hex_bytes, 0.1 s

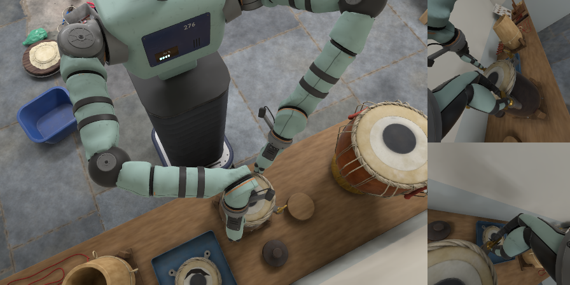R 64 845 70, 12 99 6, -25 9 -97, 1, tips 8 29 104, 14 49 105, 6 37 56. L 137 844 252, 0 100 -1, 50 1 86, 0, tips 19 -32 103, 13 -52 105, 6 -37 56. Base. Camera 1851, 0 93 36, 100 0 0

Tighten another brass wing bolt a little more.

800800800800800800FD4800800800800800800800800800800800800800800800F537FD8138037FF7FC80D8017FF815800800800
